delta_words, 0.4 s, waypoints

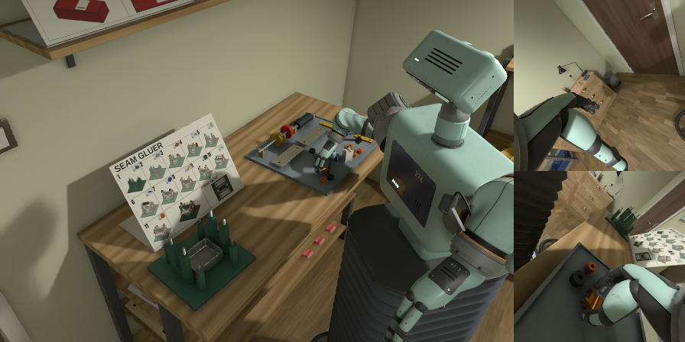R 261 966 1268, 0 100 0, -78 0 -63, 38, tips 13 14 104, 18 64 105, 3 65 105. L 223 516 328, 0 100 0, 84 0 55, 81, tips 13 10 103, 18 -89 104, 3 -90 105. Base. Camera 992, 0 61 79, 100 0 0

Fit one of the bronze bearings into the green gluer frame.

R down 9 near 1 tipaway 0 open 1t500500500i500500500m500500500 L near 1 tipaway 0 B500500500
